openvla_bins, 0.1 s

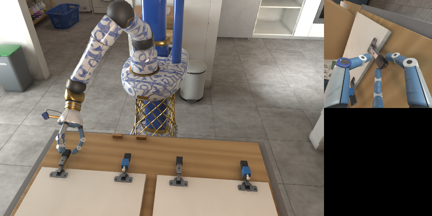R -355 154 910, -7 97 -24, 5 25 97, 40, tips 0 -28 146, 24 14 147, -24 14 147. Base. Camera 1549, 0 -78 -62

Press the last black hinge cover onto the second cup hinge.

130 115 122 128 128 128 122 128 124 128 132 130 128 124 130 128 128 128 128
